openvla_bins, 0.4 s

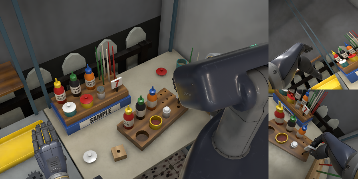R 189 -1 1225, -1 67 74, -74 -50 44, 3, tips 14 37 124, 23 54 126, 6 56 125, -11 42 56, -22 41 51. L -257 162 946, -35 -26 90, 20 92 35, 96, tips 15 12 123, 21 -106 124, 4 -106 125, -13 -107 122, -28 -104 102. Base. Camera 1070, 0 -66 -75

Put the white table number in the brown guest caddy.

131 137 141 128 133 132 0 128 128 128 128 128 128 128 128 128 128 128 128 128 128 128 128 128 128 128 128 128 255 128 128 128 128 128 128 128 128 128 128 128 128 128 128 128 128 128 128
